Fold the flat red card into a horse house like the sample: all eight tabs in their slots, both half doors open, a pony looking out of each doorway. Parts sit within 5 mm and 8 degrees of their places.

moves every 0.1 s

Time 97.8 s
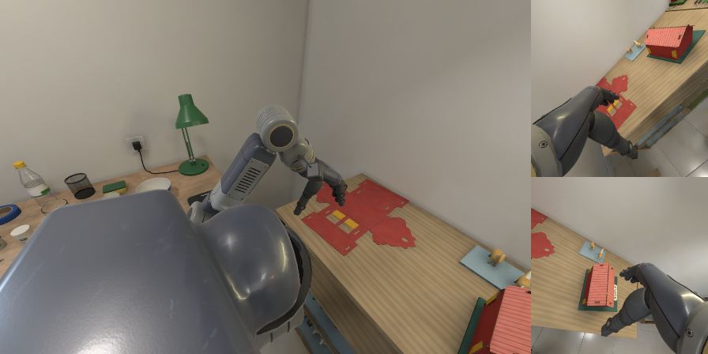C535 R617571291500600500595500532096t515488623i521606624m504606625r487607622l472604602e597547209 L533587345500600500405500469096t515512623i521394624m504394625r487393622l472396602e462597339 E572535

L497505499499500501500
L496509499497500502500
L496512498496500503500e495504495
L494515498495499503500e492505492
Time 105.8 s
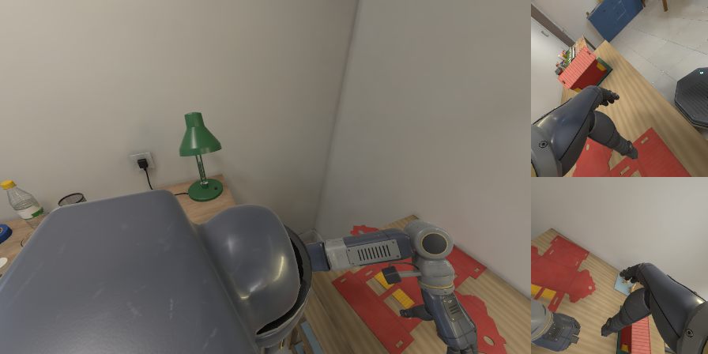C535 R616571291500600500595500532096t515488623i521606624m504606625r487607622l472604602e596547209 L588639293500600500469500595096t515512623i521394624m504394625r487393622l472396602e514619327 E572535

B521555517
B519550516
B517545515
B515539513
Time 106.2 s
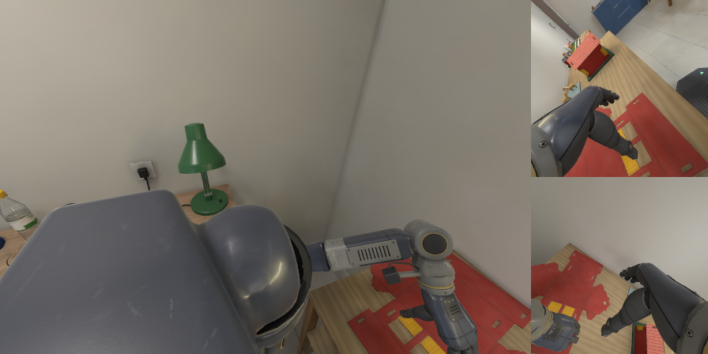C535 R616571291500600500595500532096t515488623i521606624m504606625r487607622l472604602e596547208 L588639292500600500469500595096t515512623i521394624m504394625r487393622l472396602e515619327 E572535

B512531510
B509523507
B505514504
B502506502
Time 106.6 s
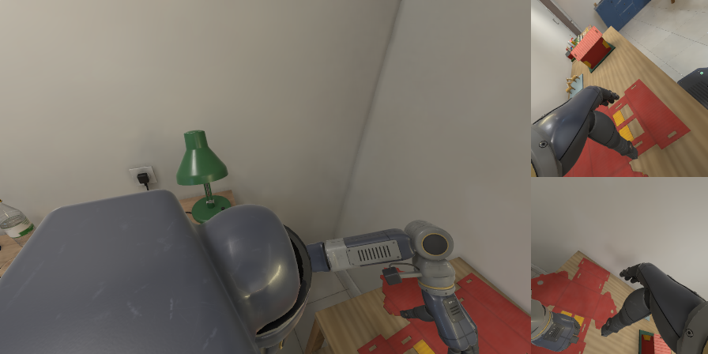C535 R616571290500600499595500531096t515488623i521606624m504606625r487607622l472604602e597547207 L588639292500600500469500595096t515512623i521394624m504394625r487393622l472396602e515619326 E572535

hold
hold
hold
hold
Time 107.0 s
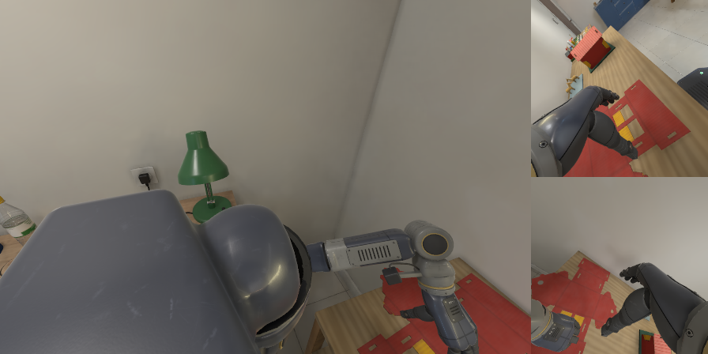C535 R616571291500600500595500531096t515488623i521606624m504606625r487607622l472604602e597547210 L589639293500600500469500595096t515512623i521394624m504394625r487393622l472396602e515619328 E572535

hold
hold
hold
hold
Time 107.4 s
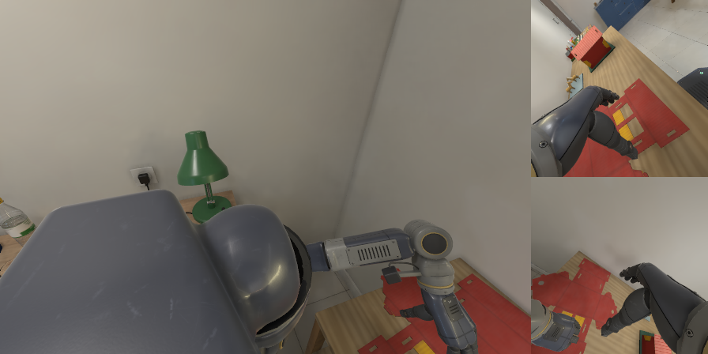C535 R616571291500600500595500532096t515488623i521606624m504606625r487607622l472604602e596547209 L589639293500600500469500595096t515512623i521394624m504394625r487393622l472396602e515619327 E572535

hold
E499500
E487504
E462512
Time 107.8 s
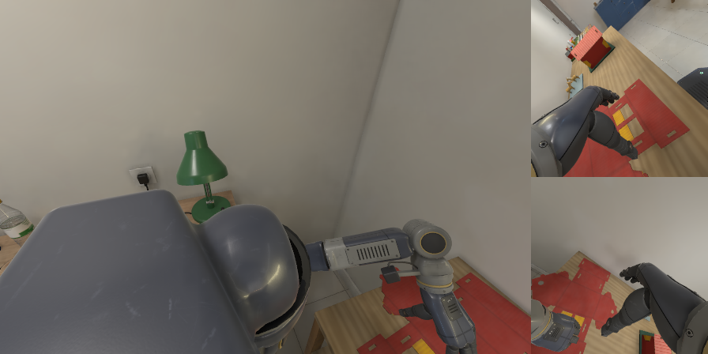C535 R616571293500600500594500533096t515488623i521606624m504606625r487607622l472604602e597547210 L588639294500600500467500595096t515512623i521394624m504394625r487393622l472396602e513619328 E571535

E430522
E399532
E374540
E358546
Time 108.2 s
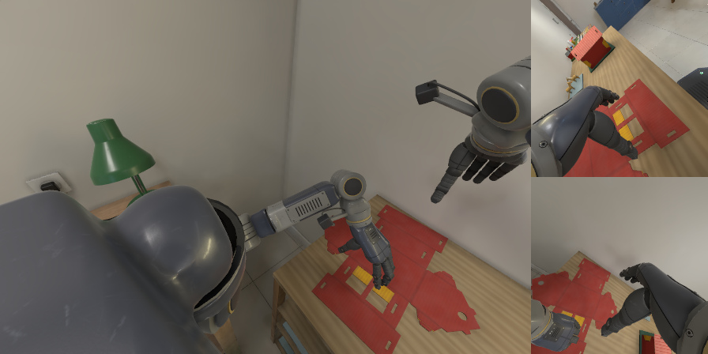C542 R583568332500600500575500566096t515488623i521606624m504606625r487607622l472604602e596544248 L557636323500600500435500576096t515512623i521394624m504394625r487393622l472396602e475616327 E549542

E352548
E358546
E374540
E400532
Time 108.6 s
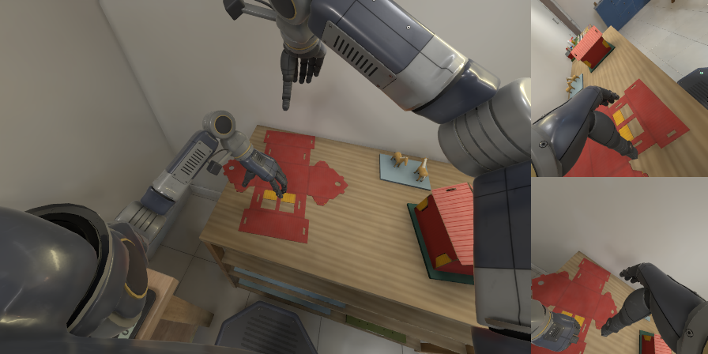C554 R507564363500600500523500597096t515488623i521606624m504606625r487607622l472604602e567540303 L491632340500600500403500523096t515512623i521394624m504394625r487393622l472396602e423612296 E513554

E433521
hold
hold
hold
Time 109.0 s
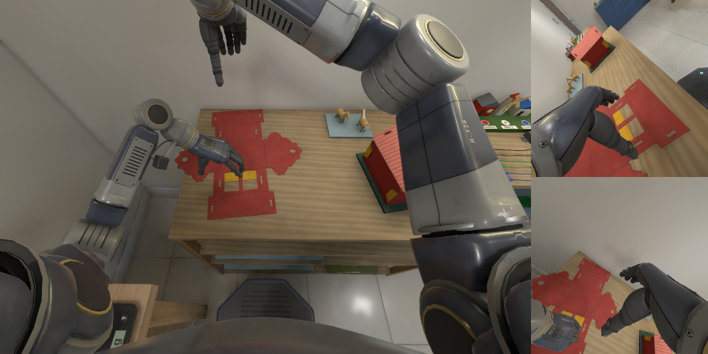C558 R477563362500600500500500600096t515488623i521606624m504606625r487607622l472604602e549539317 L467631337500600500400500501096t515512623i521394624m504394625r487393622l472396602e411611278 E500558

hold
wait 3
Rm500499500
Ri498500500m500485500r500492501l500499501
Ri496500500m500453485r500462496l502480507
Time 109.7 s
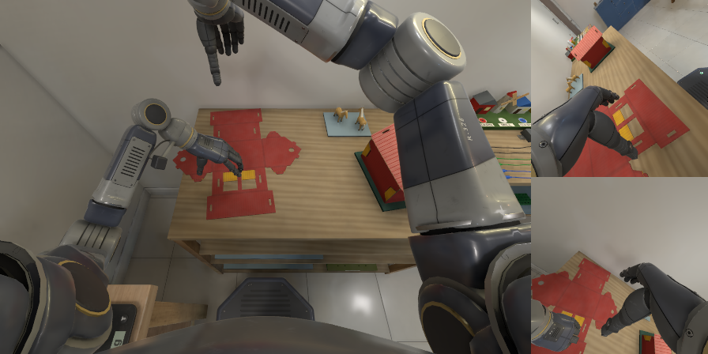C558 R477563362500600500500500600096t515488623i520606624m504595625r487600622l472603603e549539318 L467631336500600500400500500096t515512623i521394624m504394625r487393622l472396602e410611277 E500558

Ri495500500m501446465r502438471l505448498
Rm502461454r503449450l507439471
Ri498500500m502484466r503477453l505462452
Rl502489465
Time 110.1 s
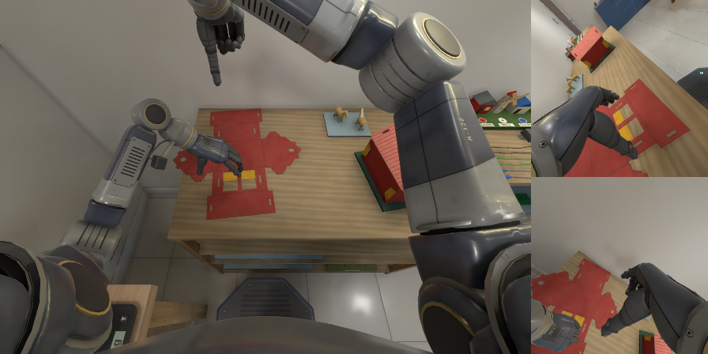C558 R477563362500600500500500600072t515488623i516605624m506544577r490540571l479538568e549539318 L467631336500600500400500500096t515512623i521394624m504394625r487393622l472396602e410611277 E500558

Rr500500492l500501484
hold
Rr500500499 Lm500501500
Rl500500499 Li498500500m500515500r500508501l500501501
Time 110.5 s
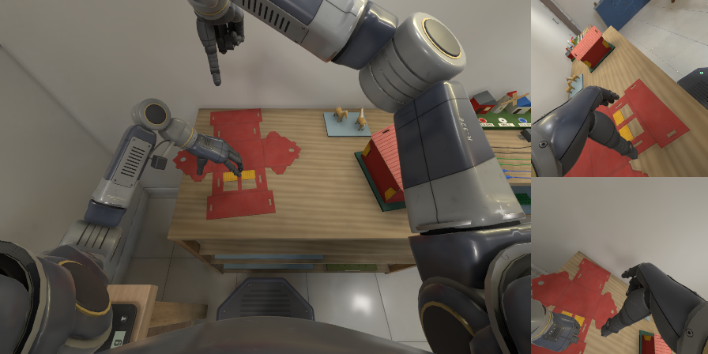C558 R477563362500600500500500600072t515488623i515606624m506543575r490540567l479539561e549539318 L467631336500600500400500500096t515512623i521394624m504395625r487394622l472396602e410611277 E500558

Li496500500m500547485r500538496l502520507
Li495500500m501554465r502562471l505552498
Lm502539454r502551450l507561471
Li498500500m502516466r503523453l505538452
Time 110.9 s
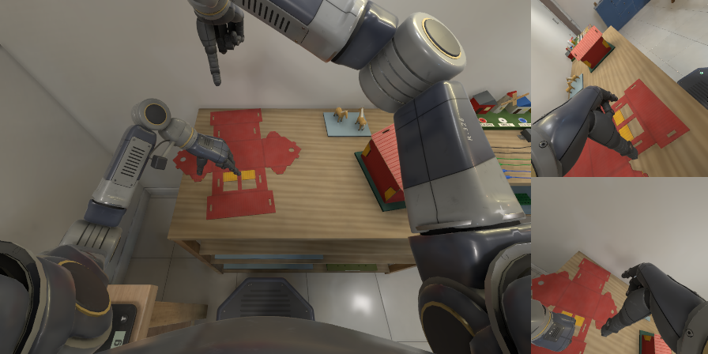C558 R477563362500600500500500600072t515488623i515606624m506543575r490540566l478539560e549539318 L467631336500600500400500500072t515512623i516396624m505454584r490459582l478459587e410611277 E500558

Ll502511465
Ll500499484
Lr500500498
R510505493501496501500t500508502i500492502 L508505504500497500500t500492501i500508501r500500499l500500497
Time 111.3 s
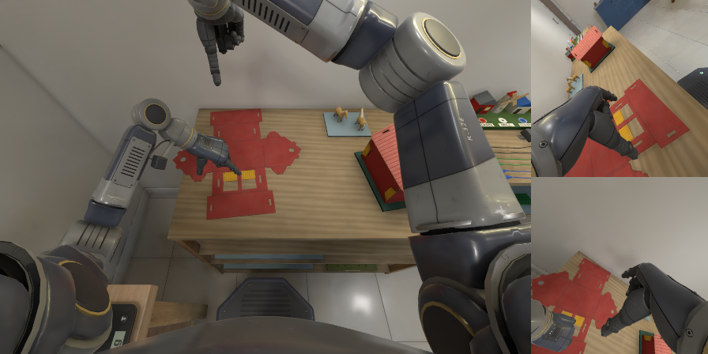C558 R477563362500600500499500600071t515488623i515605624m506543575r490540566l478539560e549539318 L467631337500600500400500499071t515512623i515395624m506457575r490460567l479461561e410611277 E500558

R527514482503489502500t500512502i500489502 L520514513500491500500t500488502i500511502
R541519474504485503500t500511501i500487501 L526523514500491501500t500487501
R546521471504483504500t500509498i500489494e567527492 L522530509500495501500t500495500i500506500
R544521470504483504500t500509493i500490489 L515534503500497500500t500497500
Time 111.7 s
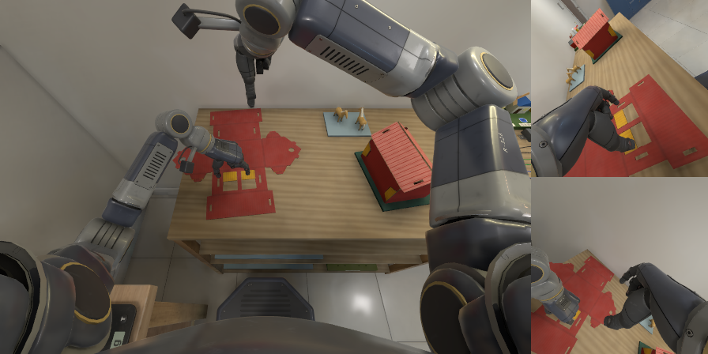C558 R493572352495600506477493597047t515503624i515587622m506543575r490540566l478539560e572548317 L475642342499600499401499489052t515499625i515408626m506457575r490460566l478461560e415613278 E500558

R541521470503483503500t500511487i501489483 L511534500t500501500i500501500
R539521471503483503500t501511484i500495491 L507525499501500500500t500488500i500510501m500500498r500500498l501500499
R540522472504483503500t500504491i500497494e555540462 L503511499t500498500i500502500m500499500r500500499l501500500
R542522472504483503500t499501498i499500500e552541452 L501502499t500490500i500512500m500500499r500500499l500500499
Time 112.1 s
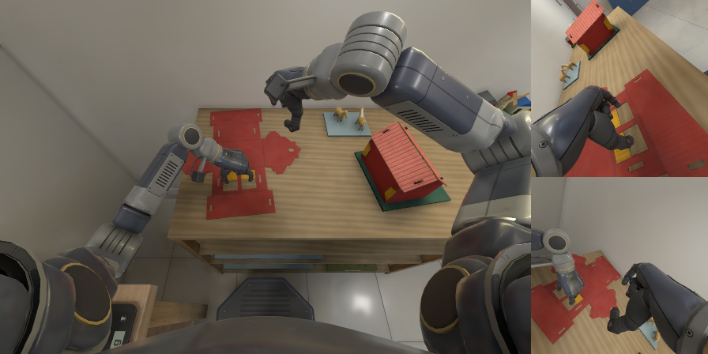C558 R511581340488599510453485587032t516514609i516578609m506543575r490540566l478539560e599565304 L478651342500600500401500489044t515493625i515413626m506456574r490460565l479461559e418616276 E500558

R542522471503483503500t500506500i501493498m500500498r500500498l501500498e546543443 Lt500504499i500496499m500500501r500500501l500500501
R542522471503483503500t500503498i500498499m500500499r500500499l501500500e537545435
R541521472504484503500t500509498i501493498m500500499r500500499l500500499e527545428 Lt500506500
R541521473504484503500t500499498i500502499m500500501r500500501l500500501e515543425
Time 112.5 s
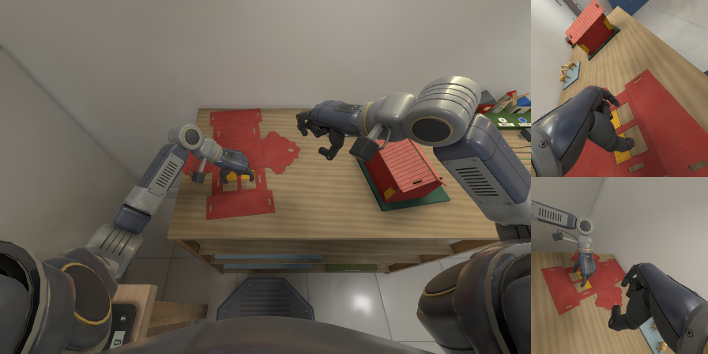C558 R529591327480597512434477571023t516521608i517573608m506543573r490540565l479539559e615585275 L478652342500600500401500488048t515497624i515410625m506457574r490460566l479461560e418617276 E500558

R541522473504483503500e503540425
R541522473504483503500
R542522473504483502500
R542522473504483502500
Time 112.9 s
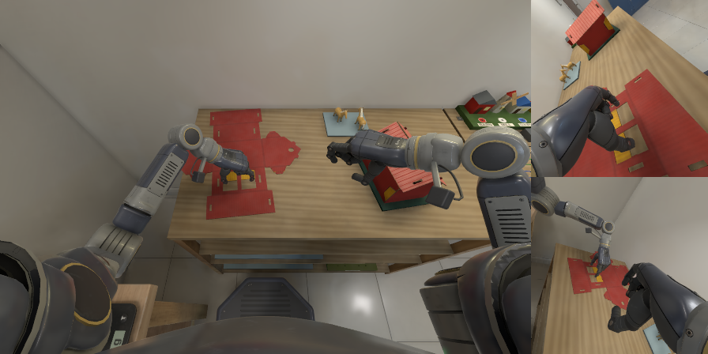C558 R547601316471595513420469551028t516517607i516576607m506543574r490540566l479539560e612602244 L478651343500600500401500488049t515497625i515410625m506457574r490460566l479461560e418616276 E500558

R542522473503483502500
R542523472503482502500
R542523472503482502500e491504477
R533518478502486502500e497499486
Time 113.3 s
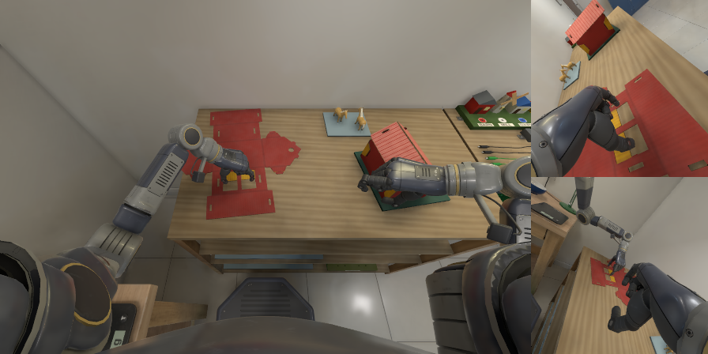C558 R564610305463592511412462527028t516517607i516576607m506543574r490540566l479539560e604608229 L478652343500600500401500488049t515497625i515410625m506457574r490460566l479461560e418616276 E500558

R516509489
R504502497499498499500
R500500499
hold
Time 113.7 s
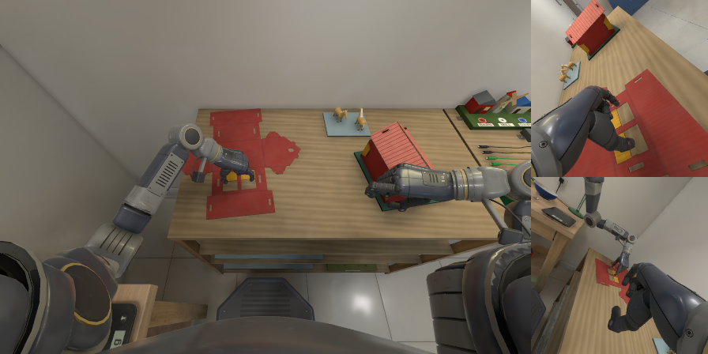C558 R567611303463592510411462524028t516517607i516576607m506543574r490540566l479539560e604608228 L478652343500600500401500488049t515497625i515410625m506457574r490460566l479461560e418616276 E500558

hold
L499499499
R500500498
L498500500
hold
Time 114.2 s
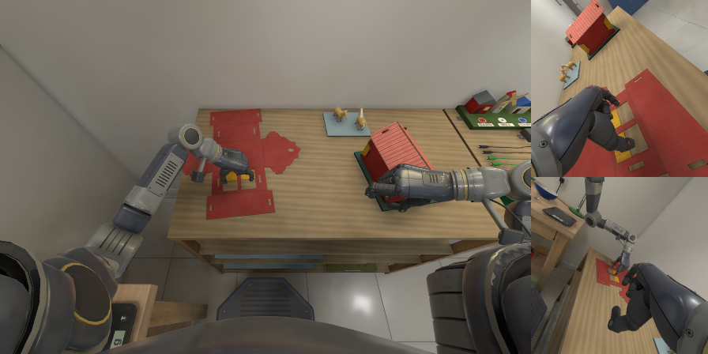C558 R567611303463593510411462524028t516517607i516576607m506543574r490540566l479539560e604608228 L478652343500600500401499488049t515497625i515410625m506457574r490460566l479461560e418616277 E500558

hold
L500499499
L500500499
L500507498
L499514498
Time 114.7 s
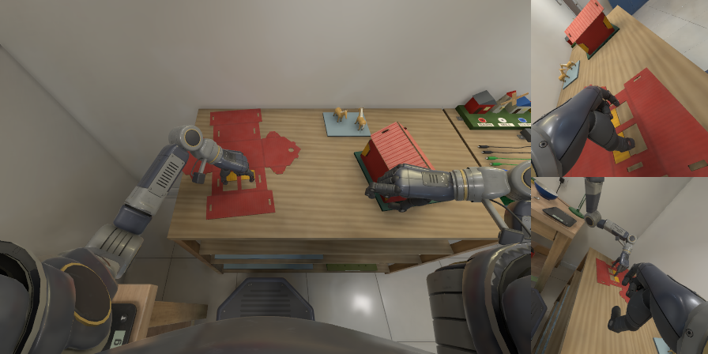C558 R567611303463593510411462524028t516517607i516576607m506543574r490540566l479539560e604608228 L478654343500600500401500488049t515497625i515410625m506457574r490460566l479461560e418617276 E500558

L499516498
L499515499
L499513499
L500510499
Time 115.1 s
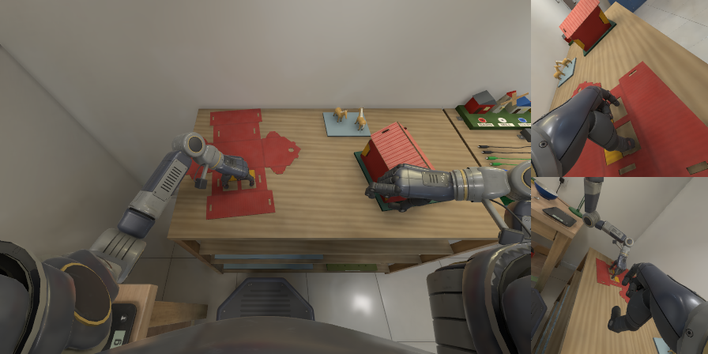C558 R567611303463593510411462524028t516517607i516576607m506543574r490540566l479539560e604608228 L478660343500600500401500488049t515497625i515410625m506457574r490460566l479461560e420618274 E500558

L500508499
L499509499
R499500500 L499510499
Li499499501
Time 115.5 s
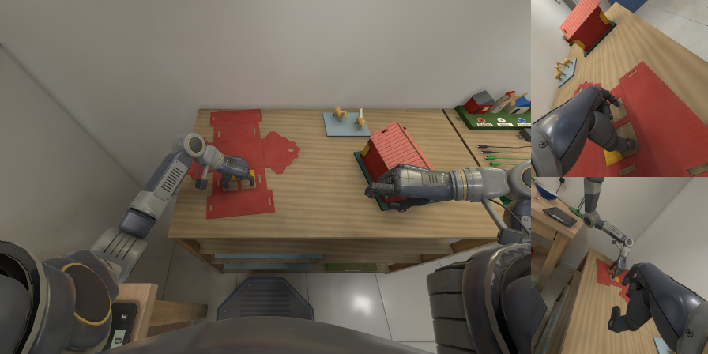C558 R567612304463592510411462524028t516517607i516576607m506543574r490540566l479539560e604608229 L478660344500600501401500488049t515498625i515411625m506457574r490460566l479461560e420618275 E500558

Lt499498500i499498501
hold
L499510499
Li499497500e506505497
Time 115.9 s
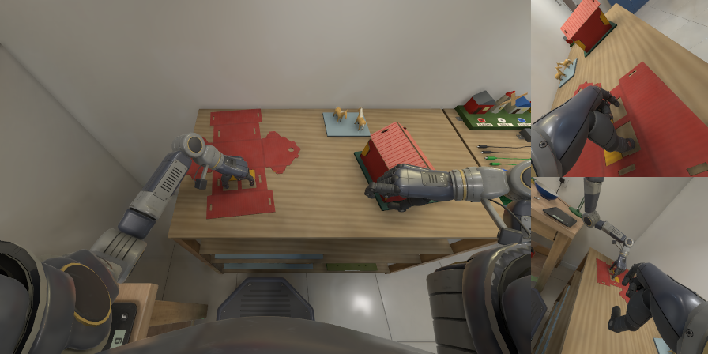C558 R567611304463592510411462524028t516517607i516576607m506543574r490540566l479539560e604608229 L478660343501600500401501489049t515497624i515411626m506457574r490460566l479461560e420618275 E500558

Lt500498500e514509494
Lt500497500e519510493
Lt500490500i500505500m500500498r500500498l500500499e520510494
Lt501483500i501513500m500500497r500500497l501500497e520509494
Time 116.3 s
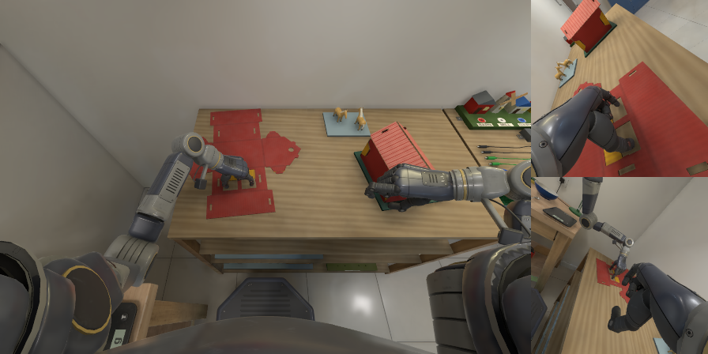C558 R567611304463593510411462524028t516517607i516576607m506543574r490540566l479539560e605608229 L478660343501600501401501489049t515497624i515411626m506457573r490460565l479461559e426622273 E500558

Lt501477499i501520499m500500497e519508494
Lt501480499i501517499m500500497r500500497l501500497e519507495
Lt501487500i501513500m500500497e518506495
Lt500498501i501505501m500500499
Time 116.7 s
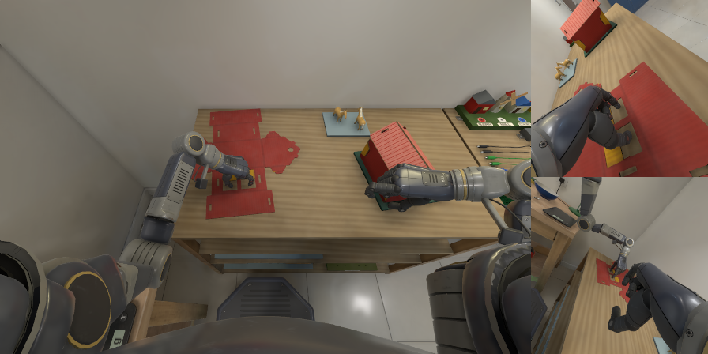C558 R567611304463592510411462524028t516517607i516576607m506543574r490540566l479539560e604608229 L478660344501600501401501489032t516484624i515418626m506456569r490460562l479461556e434624272 E500558

L497509498t500512502i500492501m500500502r500500502l500500501
L497508498t500522500i500482499m500500505r499499503l500500502
Lt500526499i500480498r499499503
L496508498t500529496r500500502l500500502
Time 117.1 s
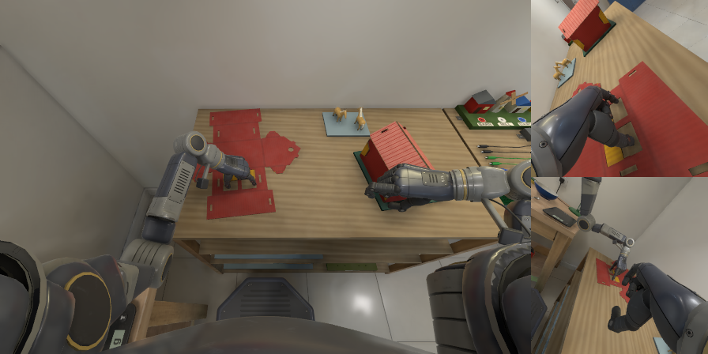C558 R566612304463592510411462524028t516517607i516576607m506543574r490540566l479539560e604608228 L478660343499600500401499489057t515499626i515400625m506457574r490459565l479461558e434624272 E500558

L496506498t500525494
L497503499t500516495l500500501
L497502499t500516494l500500501
L497501499t500516494i500496499
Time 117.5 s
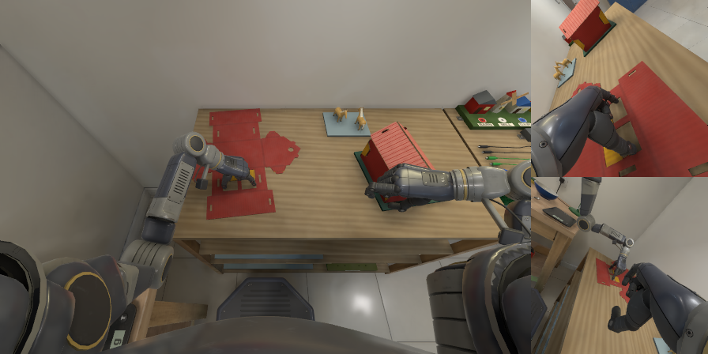C558 R567611303463592510411462524028t516517607i516576607m506543574r490540566l479539560e604608228 L478660343500600500401500489063t515506624i515402626m506456574r490460566l479461559e435625271 E500558

L498500498t501514495
Lt503512497i500493498
Lt502510497i500491497
Lt503509497i500490497
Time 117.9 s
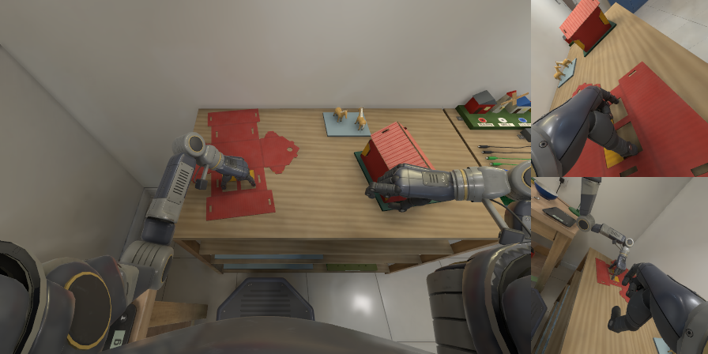C558 R567611303463593510411462524028t516517607i516576607m506543574r490540566l479539560e604608228 L478660342500600500401500489063t516507624i515403626m506456574r490460566l479461560e435625270 E500558

Li500490496
L501500492t502508498i500489496
L505500483500501500500t499508498
L508500476500502500500i500492498
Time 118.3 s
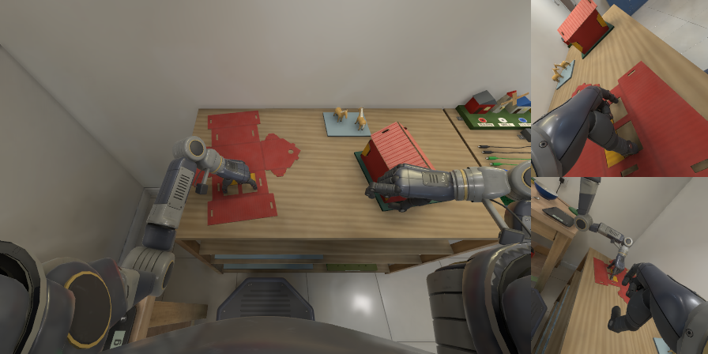C558 R567611303463593510411462524028t516517607i516576607m506543574r490540566l479539560e604608228 L479660338500600500401500490062t517506624i515401625m506456574r490460566l479461560e436626267 E500558

L509500472t502508497i500493498
L510500468500502500500t503507498i500495499
L511500465t502505498i500497499
L512500463500502500500t501504499i500498499
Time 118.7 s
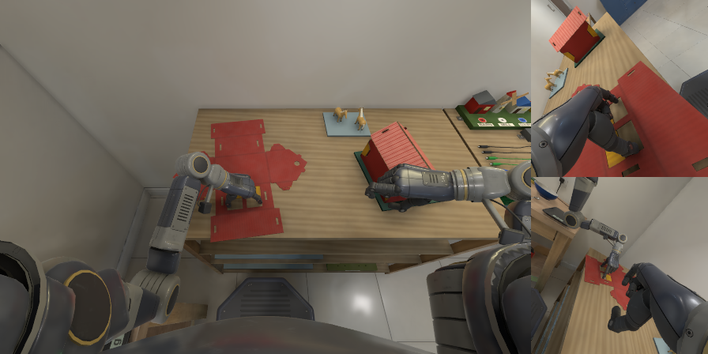C558 R567611303463593510411462524028t516517607i516576607m506543574r490540566l479539560e604608228 L484660324500600500400500492063t520507623i515401625m506456574r490460566l479461560e440629256 E500558

R499500500 L512500462500503500500t500502500i500499500
R495503511500494497500 L512500462500503501500t500500501i500500501
R489508524499488493500 L512500462500502501500t501498501i501501501
R485516532499485491500 L512501464499502500500i501503501
